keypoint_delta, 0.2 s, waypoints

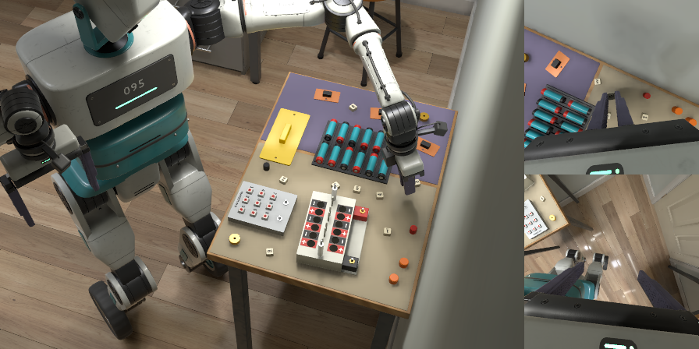R -408 1091 760, 0 100 0, -80 0 -59, 128. L 324 1327 960, 22 97 4, 23 -1 -97, 17. Base. Camera 1384, -1 80 60, 100 2 0

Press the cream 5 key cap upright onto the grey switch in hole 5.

R500500500500500501500500501 L458483529490500501509500470 B500500500
